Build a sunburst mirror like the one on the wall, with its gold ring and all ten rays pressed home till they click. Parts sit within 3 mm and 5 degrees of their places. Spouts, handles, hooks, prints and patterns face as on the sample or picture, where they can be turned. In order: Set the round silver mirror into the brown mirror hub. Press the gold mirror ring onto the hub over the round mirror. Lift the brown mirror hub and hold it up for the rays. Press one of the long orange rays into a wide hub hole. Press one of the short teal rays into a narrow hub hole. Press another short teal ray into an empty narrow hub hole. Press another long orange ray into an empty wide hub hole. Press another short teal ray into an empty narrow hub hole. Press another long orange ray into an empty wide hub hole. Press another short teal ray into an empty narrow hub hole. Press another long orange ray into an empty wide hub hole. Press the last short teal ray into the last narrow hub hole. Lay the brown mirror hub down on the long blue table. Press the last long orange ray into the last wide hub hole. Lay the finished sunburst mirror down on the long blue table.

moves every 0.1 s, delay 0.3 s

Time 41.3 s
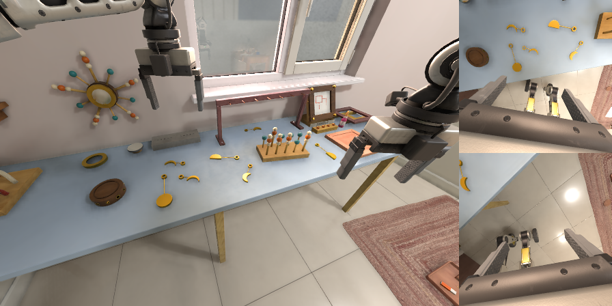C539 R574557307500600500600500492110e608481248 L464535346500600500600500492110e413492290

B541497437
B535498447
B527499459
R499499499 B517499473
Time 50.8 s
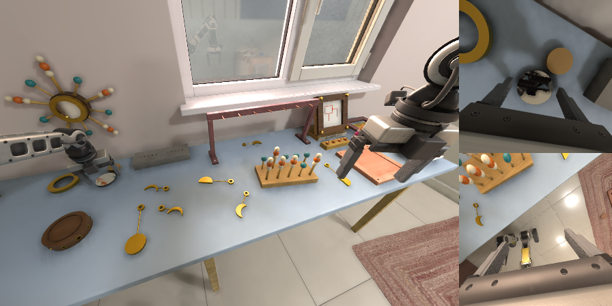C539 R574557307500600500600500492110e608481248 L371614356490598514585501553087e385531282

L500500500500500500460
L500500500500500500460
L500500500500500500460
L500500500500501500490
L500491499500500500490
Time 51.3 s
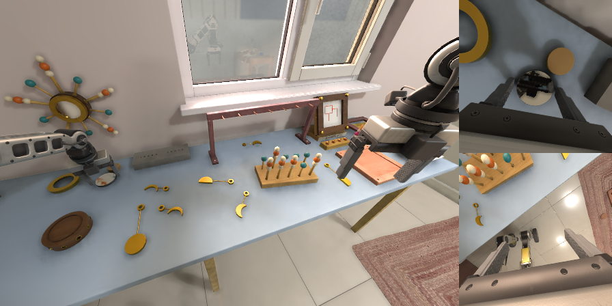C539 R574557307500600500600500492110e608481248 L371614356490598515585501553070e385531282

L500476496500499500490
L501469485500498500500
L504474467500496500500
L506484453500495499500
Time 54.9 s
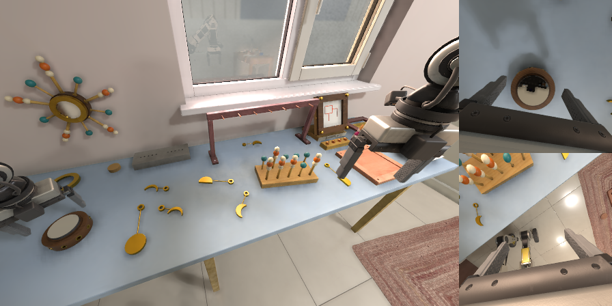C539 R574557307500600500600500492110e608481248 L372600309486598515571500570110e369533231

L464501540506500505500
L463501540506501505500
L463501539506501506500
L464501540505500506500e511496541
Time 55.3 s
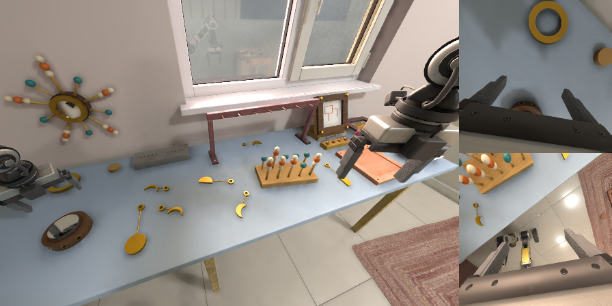C539 R574557307500600500600500492110e608481248 L356600326478595522571500570110e369529244

L465502538505500506500e514499543
L473506530505500505500e514503536
L482511519503500503500
L491508509502500502500
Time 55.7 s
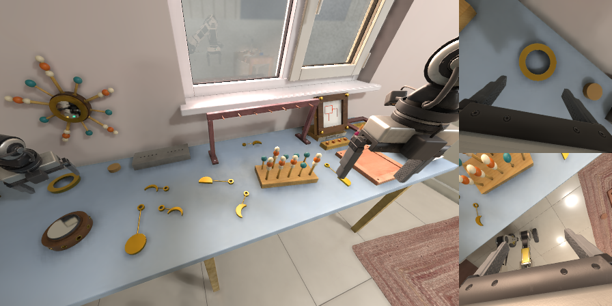C539 R574557307500600500600500492110e609481248 L341601342472591529572500570110e373528260

hold
L500500500
hold
L500502500
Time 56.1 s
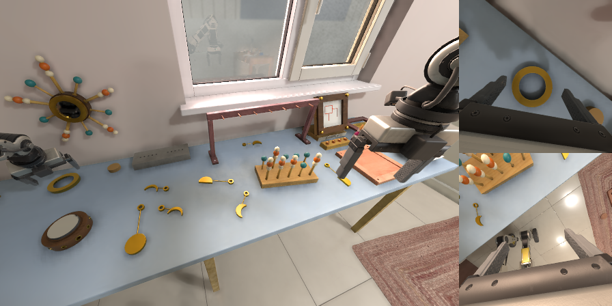C539 R574557307500600500600500492110e609481247 L332604351467588534572500570110e378529271

L498512500
L496521500
L497524500499500499500
L499520500
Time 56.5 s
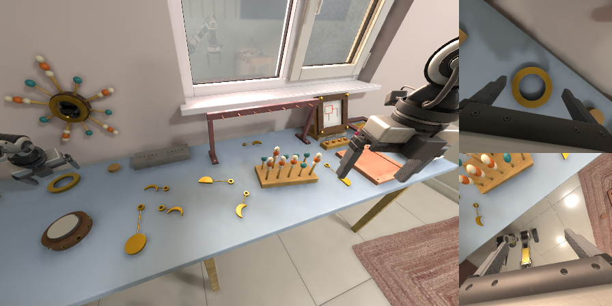C539 R574557307500600500600500492110e608481248 L332604352467588534572500570110e378530271

L500511500500500500500
hold
hold
L500500499500500500460
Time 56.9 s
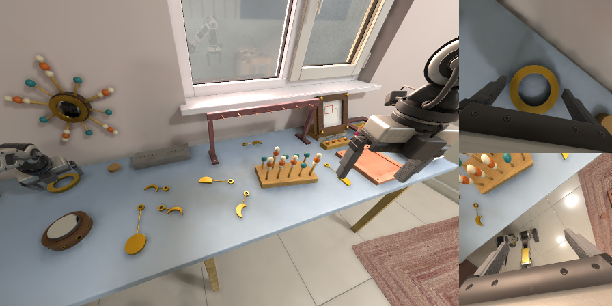C539 R574557307500600500600500492110e608481248 L331613352468589533572500570110e380535275

L500500500500500500460
L500500500500500500460
L499502500499500500490
L500501501500500500490
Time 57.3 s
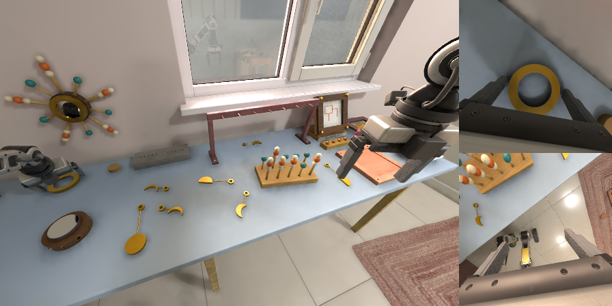C539 R574557307500600500600500492110e608481248 L331614352468588534572500570100e380535275

L500500500500500500490
hold
hold
L502484498
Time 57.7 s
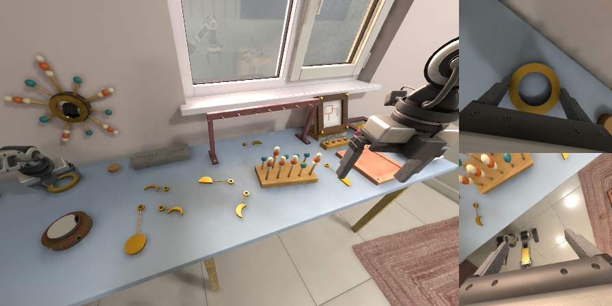C539 R574557307500600500600500492110e608481248 L331614352468588534572500569094e380535275

L505469495
L514469485500502500500
L524479474500504500500
L532488466500506500500
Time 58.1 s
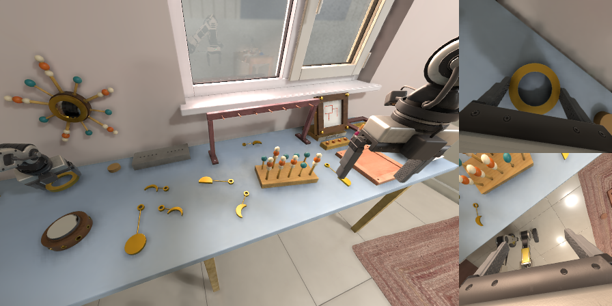C539 R574557307500600500600500492110e609481247 L332609351468589534572500569094e380533274

L537494462500507500500
L539497460500507500500
L539498460500507500500
L539498460500507500500
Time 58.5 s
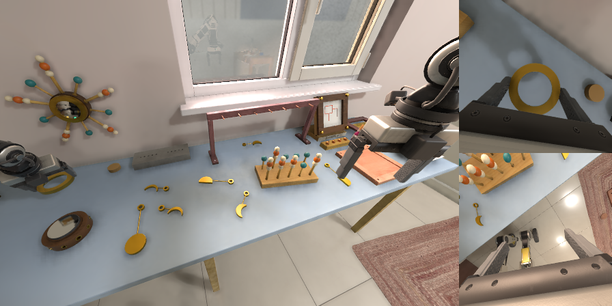C539 R574557307500600500600500492110e609481248 L343601339470588536577500564094e371528256

L539498459500507500500e502510454
L539498458499507499500e505510456
L538499459499507499500e507507458
L532503467499506500500e507505468
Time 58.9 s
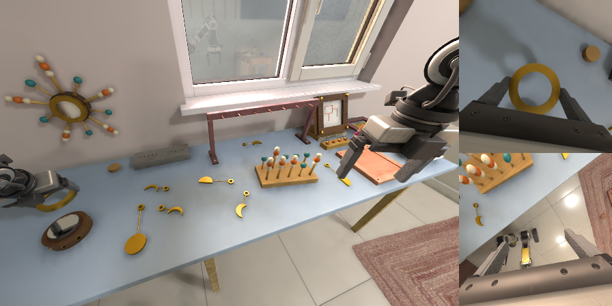C539 R574557307500600500600500492110e608481248 L360600322473588539583500556094e369531234

L523509476500504500500
L513509487
hold
L501501499
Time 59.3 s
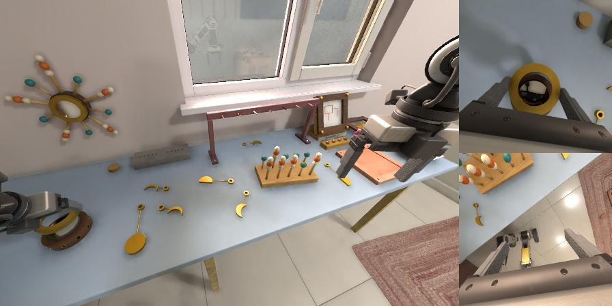C539 R574557307500600500600500492110e608481248 L374600307477588541587500549094e372535217

hold
hold
L499503500499501500500
L498508499
L498510499
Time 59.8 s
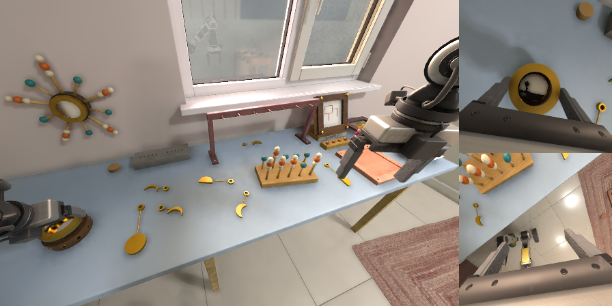C539 R574557307500600500600500492110e608481248 L377602305477588542588500548094e372535214

L499509499
L500508500
L500512499
L500516499
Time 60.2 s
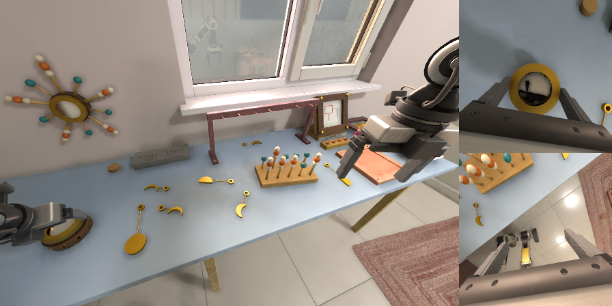C539 R574557307500600500600500492110e609481248 L376605305478588541588500547094e372535215

L500520498
L500520498
hold
R498500502 L498502502500500500500
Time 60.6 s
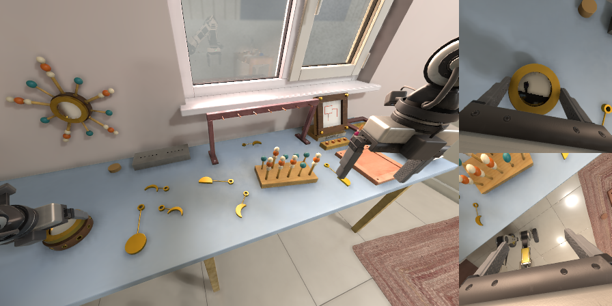C539 R574557307500600501600500492110e608481248 L375606306478588543588500547094e371535216

hold
L499503502
hold
hold
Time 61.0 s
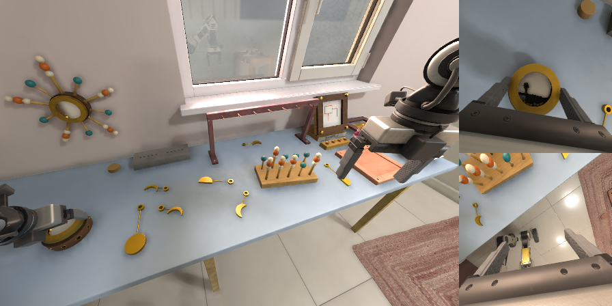C539 R574557307500600500600500492110e609481248 L376606305477587544588500547094e372534215

hold
L500501499
L500500499
L500500499499500499500
L500499498498500499500
L500497497498500499500
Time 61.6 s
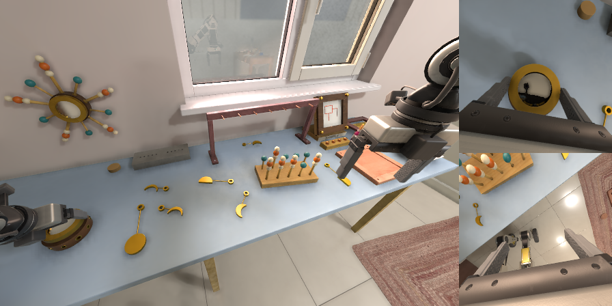C539 R574557307500600500600500492110e609481247 L375606305477587544588500547094e372534215

L501497497498500499500
L501497498498500499500
hold
hold
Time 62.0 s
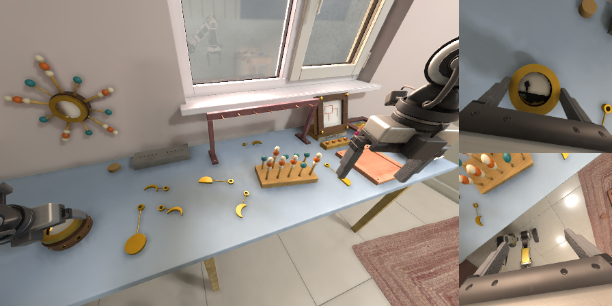C539 R574557307500600500600500492110e609481247 L376605304478588542588500547094e372534215

hold
L500498500500498500500
L500496500500495501500
L500495500501493501500
L500496500501493500500
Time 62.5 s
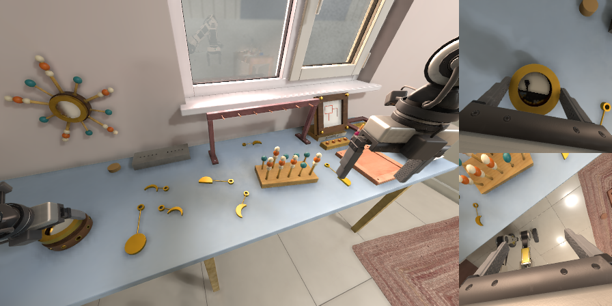C539 R574557307500600500600500492110e609481248 L376605304479589541588500547094e372534215

L499496500501494500500
L499496500500494501500
hold
L500499500500499500500
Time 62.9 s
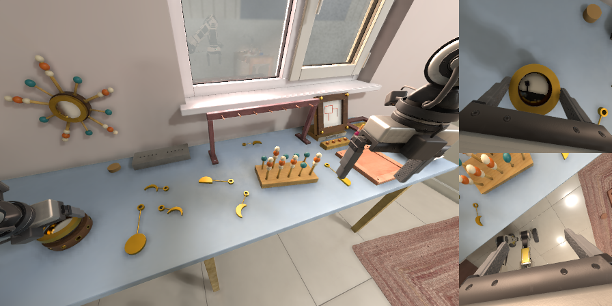C539 R574557307500600500600500492110e609481248 L376603304475588539584500554094e372534216

hold
hold
L501501500502500502500
L502503501504500503500
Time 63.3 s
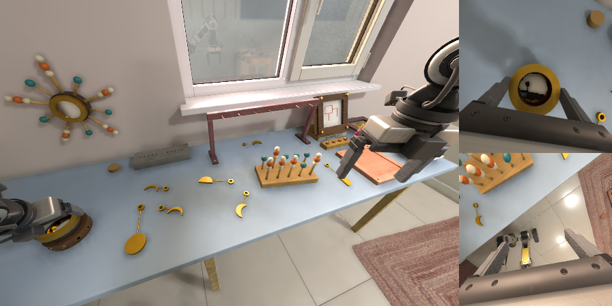C539 R574557307500600500600500492110e609481247 L375602304472588538581500559094e372534216

L502504500504500503500e501503496
L501504500503500503500e501504498
L501504501502500502500
L501506501501500501500
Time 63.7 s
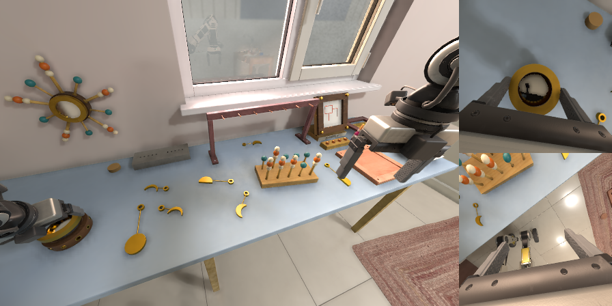C539 R574557307500600500600500492110e609481248 L376602304470587540581500559094e372534216

hold
hold
L500500499
hold
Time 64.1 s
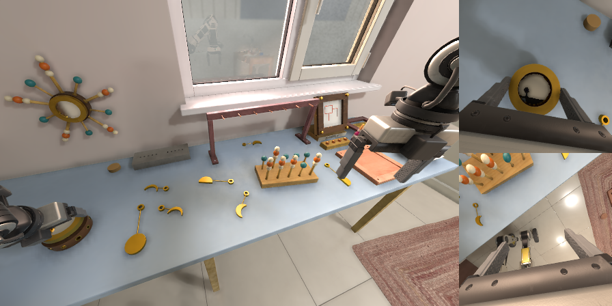C539 R574557307500600500600500492110e609481248 L376605304468584543581501559094e372535216

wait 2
L500502500
L500505500
L500508500
L500510500
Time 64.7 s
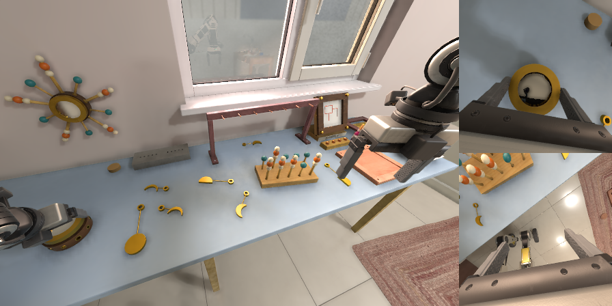C539 R574557307500600500600500492110e609481248 L376605304467584543581501559094e372535216

L500514500e497495507
L500517499e497494510
L500517499
hold
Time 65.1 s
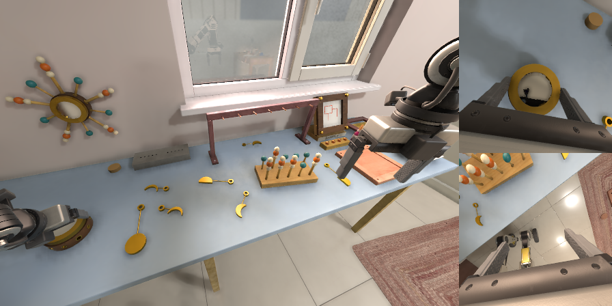C539 R574557307500600501600500492110e608481248 L376606305467583544581501559094e371535218

L500512500
L500507500
L500502500
L500499500
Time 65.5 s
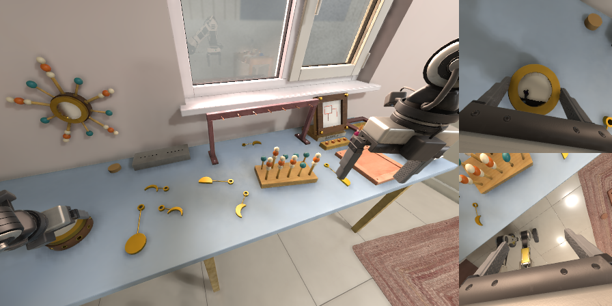C539 R574557307500600500600500492110e608481248 L376607305466583545581501559094e371533219

L500495500
L501493500
L500493500
hold
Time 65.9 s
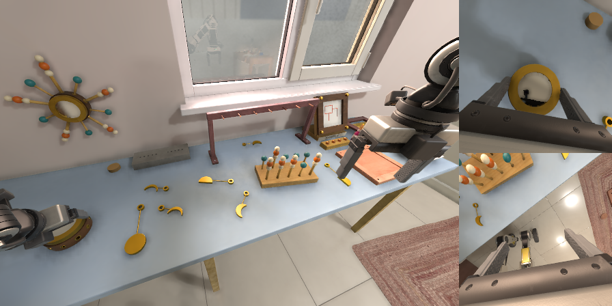C539 R574557307500600500600500492110e609481247 L376606304467584543581501559094e371533218

hold
hold
L501503501
L501507500
L500505500
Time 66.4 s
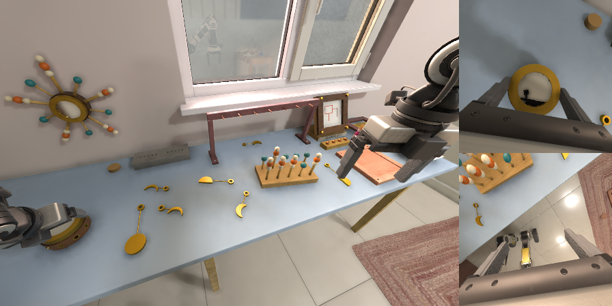C539 R574557307500600500600500492110e609481247 L376605304468584543581501559094e371532217

hold
hold
hold
hold
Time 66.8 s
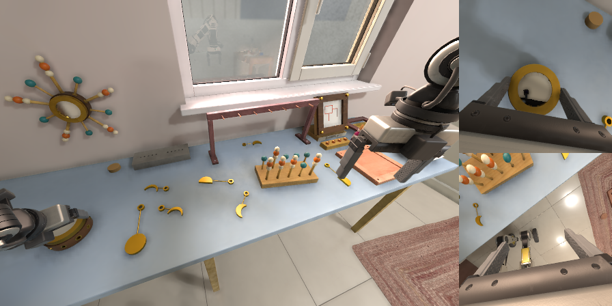C539 R574557307500600500600500492110e609481248 L376606304467584543581501559094e371532218

L499501499
hold
hold
L499502500500500500516
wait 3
